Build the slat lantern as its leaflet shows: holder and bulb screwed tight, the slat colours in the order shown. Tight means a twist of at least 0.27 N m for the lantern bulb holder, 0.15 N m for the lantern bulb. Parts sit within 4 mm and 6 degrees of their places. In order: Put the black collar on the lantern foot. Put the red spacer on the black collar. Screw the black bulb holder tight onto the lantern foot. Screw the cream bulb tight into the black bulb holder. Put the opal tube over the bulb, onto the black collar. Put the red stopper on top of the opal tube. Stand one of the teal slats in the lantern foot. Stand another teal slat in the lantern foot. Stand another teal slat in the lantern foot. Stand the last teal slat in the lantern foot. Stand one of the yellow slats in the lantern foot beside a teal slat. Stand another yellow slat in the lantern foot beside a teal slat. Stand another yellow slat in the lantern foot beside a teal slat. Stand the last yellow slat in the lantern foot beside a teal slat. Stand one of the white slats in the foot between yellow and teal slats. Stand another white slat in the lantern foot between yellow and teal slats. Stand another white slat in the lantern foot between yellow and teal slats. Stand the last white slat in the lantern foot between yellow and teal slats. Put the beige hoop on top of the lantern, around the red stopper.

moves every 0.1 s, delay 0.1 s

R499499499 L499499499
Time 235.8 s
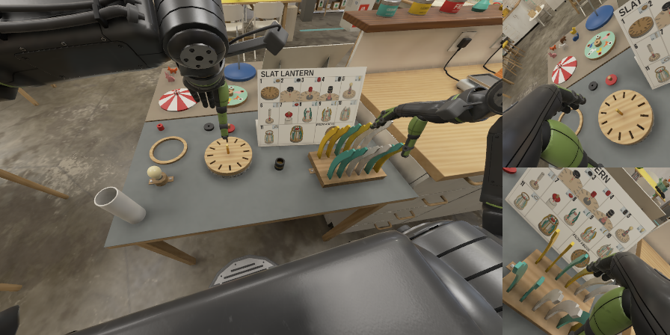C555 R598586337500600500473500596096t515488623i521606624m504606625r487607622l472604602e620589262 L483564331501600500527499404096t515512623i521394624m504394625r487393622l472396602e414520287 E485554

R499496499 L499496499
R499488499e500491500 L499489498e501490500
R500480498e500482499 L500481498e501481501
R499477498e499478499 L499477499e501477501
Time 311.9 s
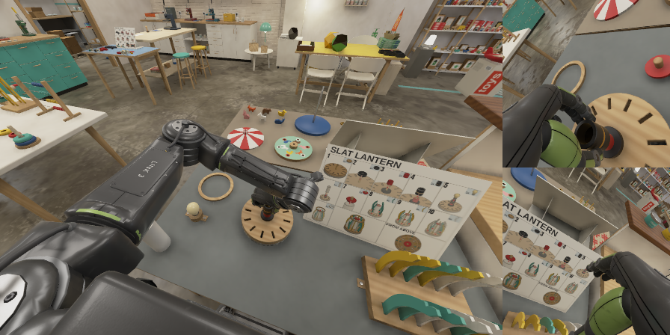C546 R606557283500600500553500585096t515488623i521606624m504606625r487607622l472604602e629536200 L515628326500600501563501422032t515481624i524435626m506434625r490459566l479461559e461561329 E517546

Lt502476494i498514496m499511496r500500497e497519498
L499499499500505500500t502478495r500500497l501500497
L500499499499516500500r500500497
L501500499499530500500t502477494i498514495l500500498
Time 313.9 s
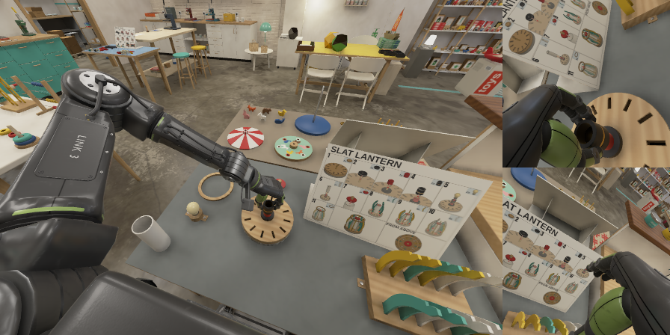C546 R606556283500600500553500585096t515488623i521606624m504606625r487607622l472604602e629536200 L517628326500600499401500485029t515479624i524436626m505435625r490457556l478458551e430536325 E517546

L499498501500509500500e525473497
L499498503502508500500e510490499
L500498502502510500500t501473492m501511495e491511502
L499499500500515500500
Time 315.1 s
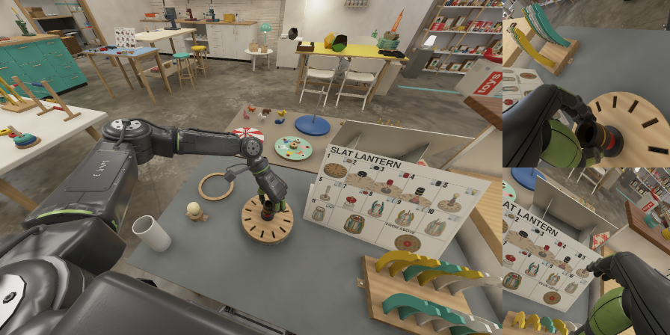C546 R606557283500600500553500585096t515488623i521606624m504606625r487607622l472604602e629536201 L517629325500600500433500575029t517480624i525435626m507436625r490457556l478458551e431560328 E517546

L498499501501555501500t498473492i497517494
L498499501501556501500e551500502
L497499501501556501500e550492500
L498499502501555501500e546488497
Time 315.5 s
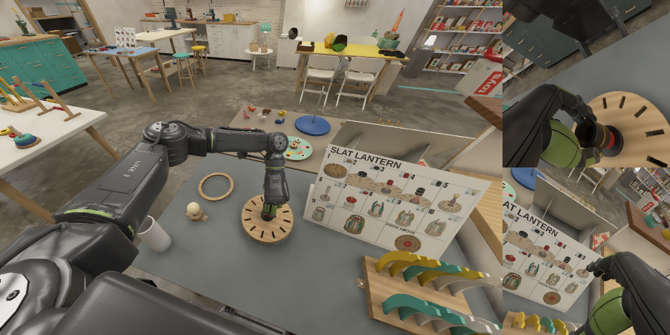C546 R606557283500600500553500585096t515488623i521606624m504606625r487607622l472604602e629536200 L516629325501600500510500600029t515479624i525435626m507435625r490457556l478458551e450562330 E517546

L498499502501555501500
L498499502501554501500t501479494i496514495m499510496
L499499501501543501500t501492499i498505499m500504499e520493495
L499499501501528500500t501501500i500499500m500499500
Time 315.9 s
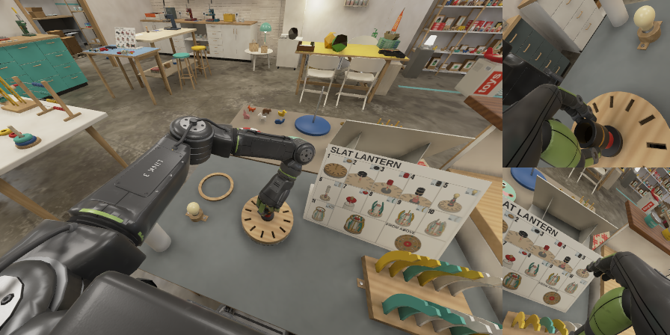C546 R606557283500600500553500585096t515488623i521606624m504606625r487607622l472604602e629536200 L515629325500600499577501563029t514479624i525435626m507434625r490457556l478458551e466559328 E517546

L499499501501514500500t500503500i501498500m500498500
Lt500505500i501496500m500496500
Lt500508500i500489499m500491500r500502503l500501501
Lt500502500m500491499r500502506l501502505
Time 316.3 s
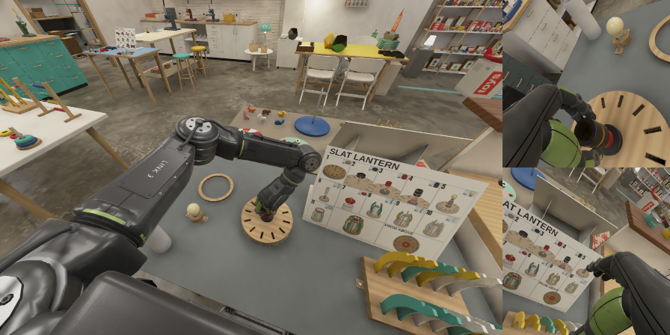C546 R606559283500600500553500585096t515488623i521606624m504606625r487607622l472604602e629537200 L515630326500600499588500548037t514482624i526430626m507430626r490457556l478458551e469559327 E517546

Li498494499m500494499r500502506l500502504
Lt501497500i498500500m500499500r500500503l501501506
L498499498501495500500m500502500r500500502
L498499498501485500500r500501503l501501504
